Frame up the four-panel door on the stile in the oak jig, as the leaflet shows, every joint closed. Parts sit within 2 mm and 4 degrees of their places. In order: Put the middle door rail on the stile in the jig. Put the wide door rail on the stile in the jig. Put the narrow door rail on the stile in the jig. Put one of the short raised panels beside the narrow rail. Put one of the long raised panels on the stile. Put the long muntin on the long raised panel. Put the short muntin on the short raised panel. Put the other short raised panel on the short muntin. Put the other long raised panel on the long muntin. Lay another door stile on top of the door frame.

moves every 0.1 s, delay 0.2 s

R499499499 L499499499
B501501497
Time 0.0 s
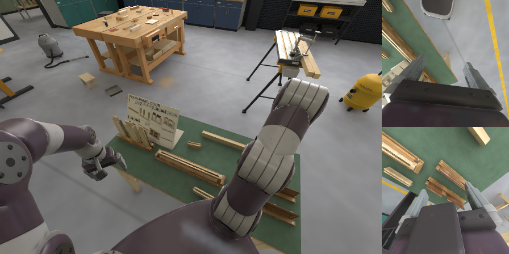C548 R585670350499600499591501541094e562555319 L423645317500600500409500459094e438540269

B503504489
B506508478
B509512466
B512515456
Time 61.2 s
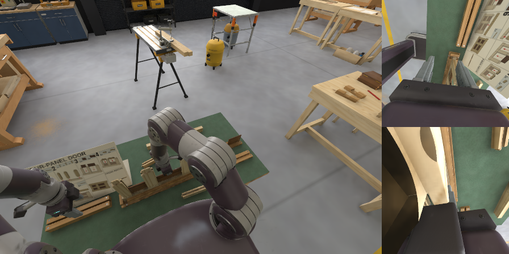C548 R472704344509600504460500591012e485582324 L395660290501600500459500591054e423546262

hold
hold
hold
hold
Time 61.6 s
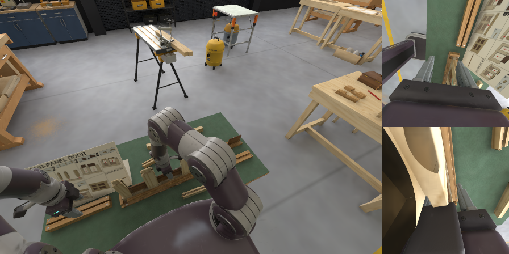C548 R472704343509600503460501591054e485582324 L395660289501600500459500591054e423546262

R501484499
R501467499
R502454499
R504451497
R515460488499501501500
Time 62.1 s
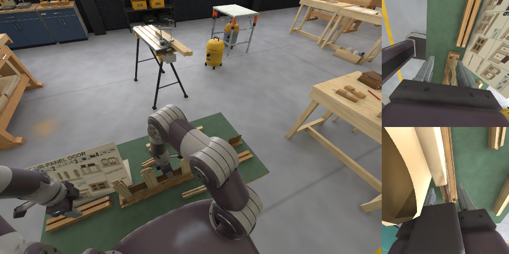C548 R472698343509600504460500591054e487576322 L395660289501600500459500591054e424546262

R527475479
R536498476499501501500
R540519477499502502500
R539532480498502503500
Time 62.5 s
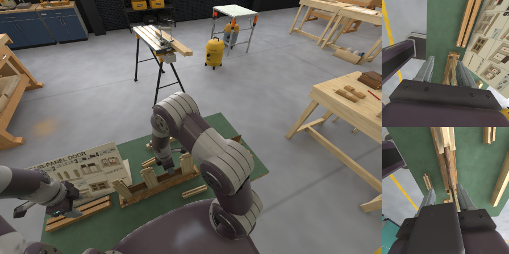C548 R479682338508600503460500592054e497561315 L395660290501600500459500591054e423546262

R536537483498502503500
R533540485499502502500
R530541487500502502500
R527540488500502502500
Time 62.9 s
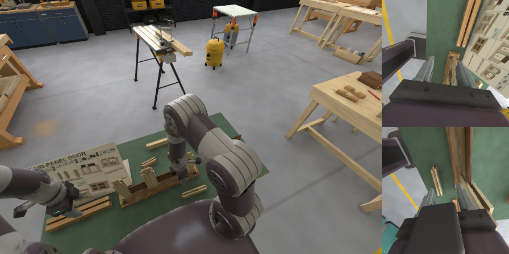C548 R495696330504600501463501593054e502571320 L395660290501600500459500591054e423546262

R523535491500501502500
R519529494
R514522496500500501500
R508512498
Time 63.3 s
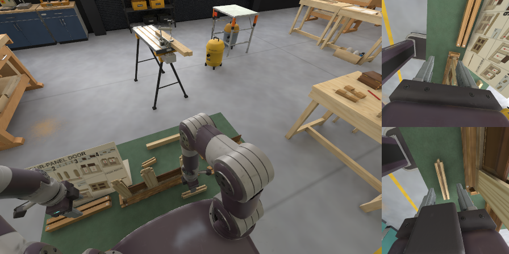C548 R504711326501600500465501594054e508584319 L395660290501600500459500591054e423546262

R503503499501501500500
hold
hold
R501511500
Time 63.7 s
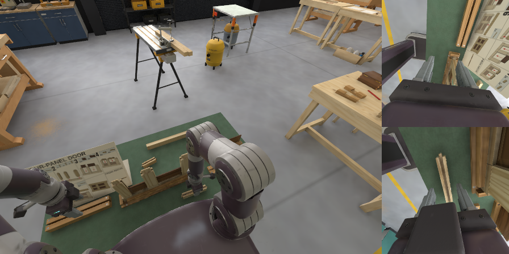C548 R508717325500600499465501594054e512590318 L395660290501600500459500591054e423546262

R500521501
R500520501
R500513501
R501510499
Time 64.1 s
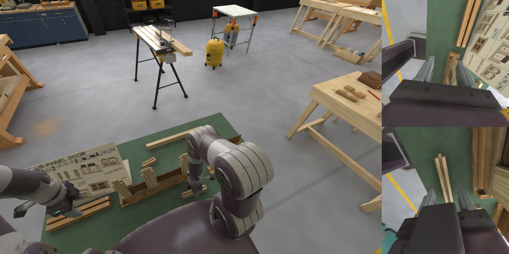C548 R508721325500600500466500594054e512595318 L395660290501600500459500591054e423546262

R501510499
R501512499
R501512500
R501507500
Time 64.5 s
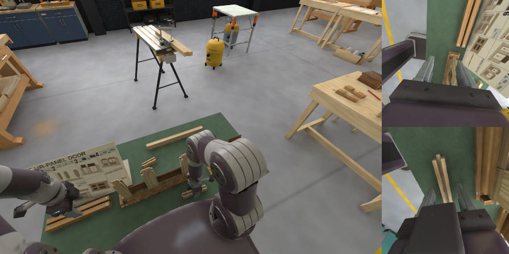C548 R508727325500600499466501594054e512600318 L395660290501600500459500591054e423546262

hold
hold
hold
hold
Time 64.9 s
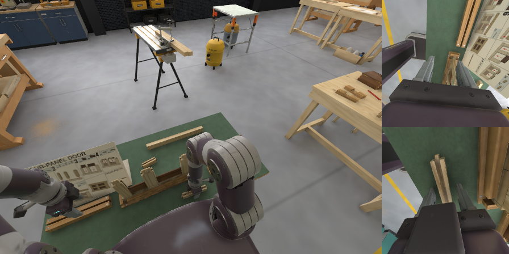C548 R508730325500600499466501594054e512603319 L395660290501600500459500591054e423546262

R501499499500500500460
R501499499500500500460
R500500499500500500460
R500500500500500500476
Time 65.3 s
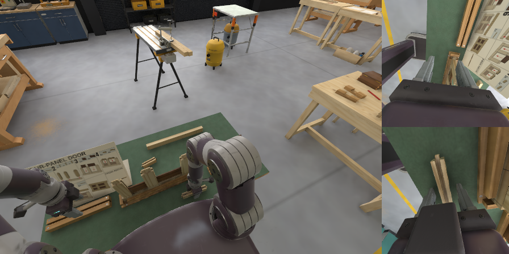C548 R508730326500600499466501594039e512603319 L395660290501600500459500591054e423546262

hold
hold
hold
hold
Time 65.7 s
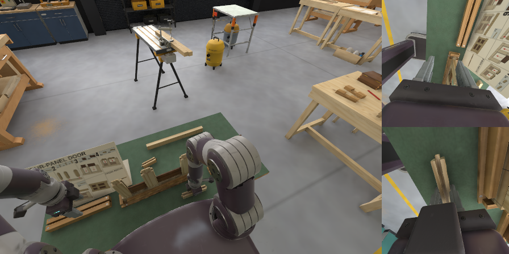C548 R508730326500600499466501594023e512603319 L395660290501600500459500591054e423546262

R501488500
R499474501501500499500
R494462503502500496500
R488456504502499494500e486460491 Le500501500
R481453506
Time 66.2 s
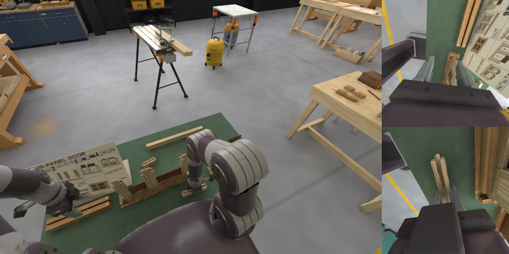C548 R508723326501600500466500594023e512598318 L395660290501600500459500591054e423546262

R476452508500499498500
R475453508500498499500
R474452508499498500500
R474452508499498501500
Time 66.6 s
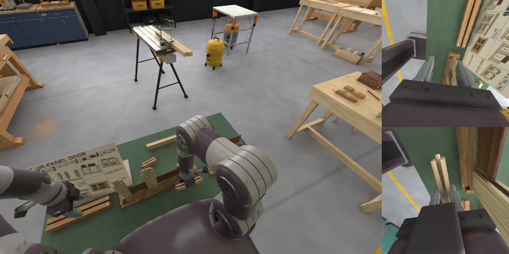C548 R499704329507600503464500593023e506581316 L395660290501600500459500591054e423546262

R474452508
R473453508498498502500
R473453508497498504500
R474455508497499505500
